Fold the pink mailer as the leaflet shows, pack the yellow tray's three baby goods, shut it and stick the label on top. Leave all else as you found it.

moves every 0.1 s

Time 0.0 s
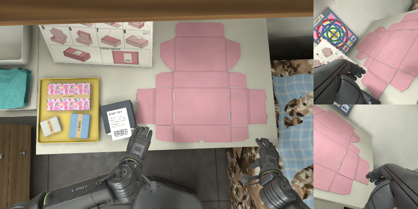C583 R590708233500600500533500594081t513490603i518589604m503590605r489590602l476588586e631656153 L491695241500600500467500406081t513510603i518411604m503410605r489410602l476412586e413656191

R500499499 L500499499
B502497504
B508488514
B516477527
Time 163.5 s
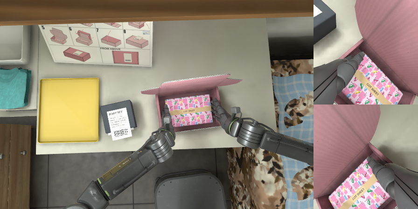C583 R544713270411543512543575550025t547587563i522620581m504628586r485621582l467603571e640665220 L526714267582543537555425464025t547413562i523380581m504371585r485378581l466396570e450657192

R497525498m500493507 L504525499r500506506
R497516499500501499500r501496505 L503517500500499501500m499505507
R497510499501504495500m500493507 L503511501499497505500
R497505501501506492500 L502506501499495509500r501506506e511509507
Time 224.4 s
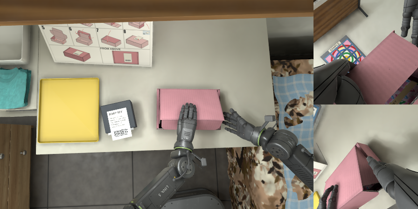C583 R558703260402517511520590540025t547587562i522621581m504629586r485622581l467604571e642671185 L533714265511585551483553417081t513507602i518414605m503410605r490410602l477413586e477651177

hold
hold
Lt499499501
hold
hold
hold
hold
hold
Lt499497500
hold
hold
hold
hold
hold
hold
Li499510502
hold
hold
Li500510502
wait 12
Li501510502
hold
hold
Li500510502
hold
hold
hold
hold
hold
hold
hold
hold
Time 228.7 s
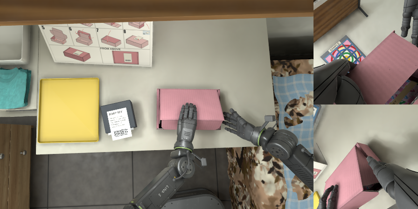C583 R558703260402517511520590540025t547587562i522621581m504629586r485622581l467604571e642671185 L533714265511585551483552417081t513508602i518415605m503410605r490410602l477413586e477651177

R498495499500503500500
R497490500500507500500
R494488501500508500500
R492489501500507500500
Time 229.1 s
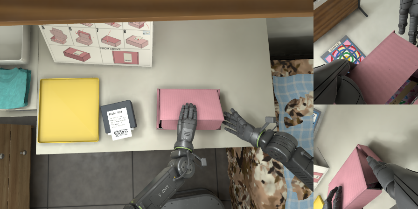C583 R557701261403516517522590538025t547587562i522621581m504629586r485622581l467604571e643670185 L533714265511585551483553417081t513508602i518415605m503410605r490410602l477413586e477651177

R491497501
R492504500500502500500 Li499510502
R495510500
R497511499
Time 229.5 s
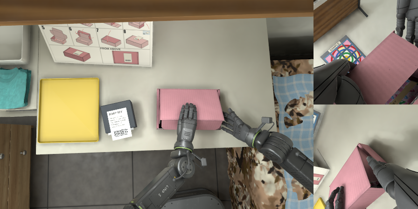C583 R555702262404516521523590537025t547587562i522621581m504629586r486621582l467604571e641671186 L533714265511585551483552417081t513508602i517415605m503410605r490410602l477413586e477651177

R499508499 Li500510502
R499507499 Lt500499501
R498506500500500500500m498502498
Rm497503497
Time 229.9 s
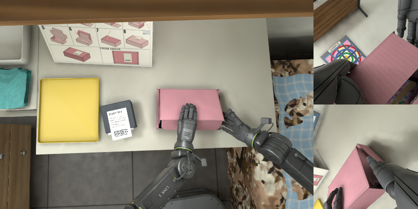C583 R555702261404518521525589538024t547587562i522621581m505626589r487619585l467604571e641671186 L533714265511585551483552416081t513510602i517415605m503410605r490410602l477413586e477652177

Rr497503496
Rm497502497r497504495
Rr496504495 Li501510502
R499505499m497502497r496505494
